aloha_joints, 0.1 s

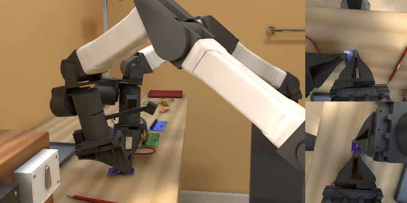R joints 34 61 57 54 66 107, 445 90 17, -12 41 -90, 95 31 1, 13. L joints 17 56 62 73 82 35, 430 134 16, -22 -8 -97, -32 95 0, 5. Camera 173 791 322, 28 -94 -21, -96 -29 0
[0.300, 0.983, 1.078, 1.276, 1.431, 0.616, 0.06, 0.593, 1.063, 1.000, 0.938, 1.148, 1.871, 0.17]

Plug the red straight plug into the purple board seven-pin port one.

[0.302, 0.983, 1.078, 1.277, 1.430, 0.616, 0.00, 0.592, 1.063, 1.002, 0.936, 1.150, 1.871, 0.37]
